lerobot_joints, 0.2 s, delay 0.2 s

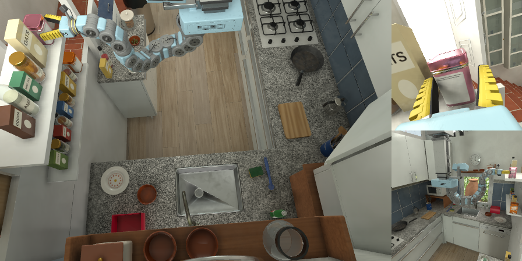R joints -3 30 -21 23 131 31 -2, 789 149 958, 100 -7 -1, -7 -100 0, 82. Torso joints 522. Base. Camera 150 1018 1806, -1 -35 -94, -100 8 -2
{"j1.pos": -2.7, "j2.pos": 30.0, "j3.pos": -20.9, "j4.pos": 23.0, "j5.pos": 131.4, "j6.pos": 30.5, "j7.pos": -1.6, "grip.pos": 89, "t1.pos": 522.3, "forward.pos": 0.0, "left.pos": 0.0, "turn_left.pos": 0.0}

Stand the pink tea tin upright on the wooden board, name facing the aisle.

{"j1.pos": -0.5, "j2.pos": 30.3, "j3.pos": -20.0, "j4.pos": 21.8, "j5.pos": 136.0, "j6.pos": 29.7, "j7.pos": 1.8, "grip.pos": 89, "t1.pos": 522.3, "forward.pos": 0.0, "left.pos": -0.1, "turn_left.pos": 0.0}
